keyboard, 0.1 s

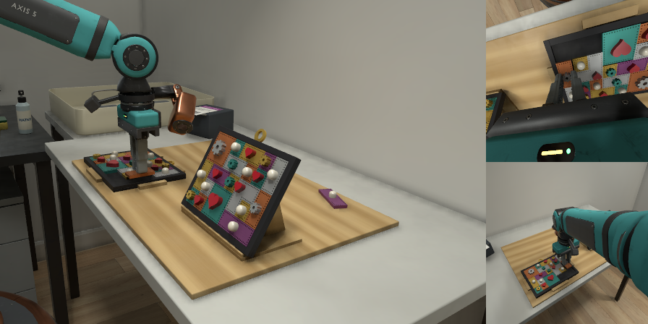R -206 306 866, 0 100 0, -56 0 83, 16. Camera 354, 1 32 95, 100 -3 0

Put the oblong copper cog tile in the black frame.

> a1 f2 w1 x16
